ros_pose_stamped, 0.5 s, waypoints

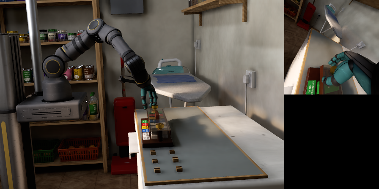R 474 -168 88, 0 1 -100, 60 80 1, 41, tips 13 13 104, 20 65 105, 6 68 105. Base. Camera 382 -1556 399, 5 98 -18, 100 -5 -4
pose: {position: {x: 0.4738, y: -0.1678, z: 0.0883}, orientation: {x: -0.318, y: -0.948, z: -0.004, w: 0.001}}
gripper: {position: 0.0405}
thumb: {thumb_x: 0.0127, thumb_y: 0.0130, thumb_z: 0.1040}
index: {index_x: 0.0196, index_y: 0.0648, index_z: 0.1054}
middle: {middle_x: 0.0062, middle_y: 0.0676, middle_z: 0.1054}
base: {forward: 0.0000, left: 0.0000, turn_left: 0.000}

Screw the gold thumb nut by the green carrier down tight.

pose: {position: {x: 0.4996, y: -0.1681, z: 0.0872}, orientation: {x: -0.318, y: -0.948, z: -0.002, w: 0.002}}
gripper: {position: 0.0393}
thumb: {thumb_x: 0.0128, thumb_y: 0.0137, thumb_z: 0.1040}
index: {index_x: 0.0194, index_y: 0.0648, index_z: 0.1055}
middle: {middle_x: 0.0051, middle_y: 0.0648, middle_z: 0.1050}
